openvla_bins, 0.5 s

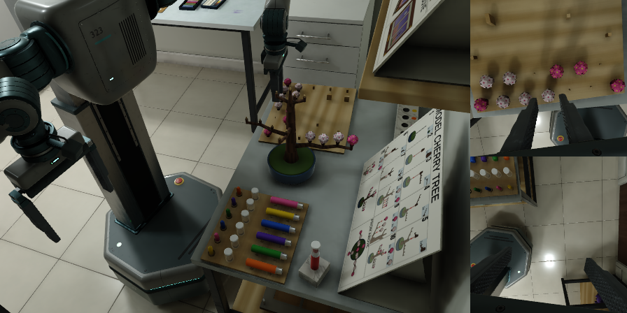R -306 105 766, 11 70 71, -55 63 -54, 128. L 144 -212 1311, 11 70 71, -31 70 -64, 38. Camera 868, -11 -70 -71

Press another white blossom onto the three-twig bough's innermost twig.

128 128 128 128 128 128 255 132 147 147 128 128 128 75
